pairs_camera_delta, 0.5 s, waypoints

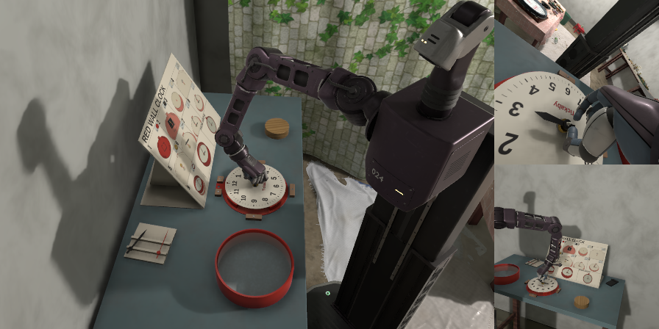R 26 60 1406, -2 76 65, 91 28 -30, 6, tips 15 25 91, 17 49 92, 6 38 52, -9 36 47, -18 35 43. Base. Camera 1092, 1 -70 -72

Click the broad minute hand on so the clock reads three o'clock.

position x=-32 y=-6 z=-55 rotation rx=+0.6 ry=+17.5 rz=+17.6 grip=+6 thumb thumb_x=-1 thumb_y=-2 thumb_z=+0 index index_x=-2 index_y=+8 index_z=+0 middle middle_x=+0 middle_y=-1 middle_z=+8 ring ring_x=+0 ring_y=-2 ring_z=+7 little little_x=+1 little_y=-2 little_z=+5 | base forward=+0 left=+0 turn_left=+0.0
